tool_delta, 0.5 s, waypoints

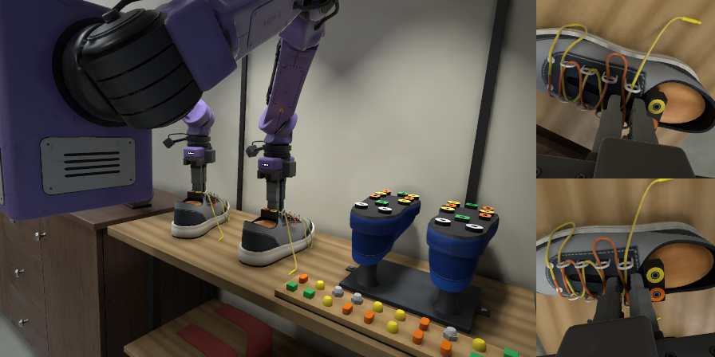R 29 208 789, 3 100 -2, -55 0 -84, 13. L -191 206 945, 3 100 -1, -23 0 -97, 13. Base. Camera 1124, 1 17 98, 100 -5 0

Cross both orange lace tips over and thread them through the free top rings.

R501498476500496505500 L500498478499496505500
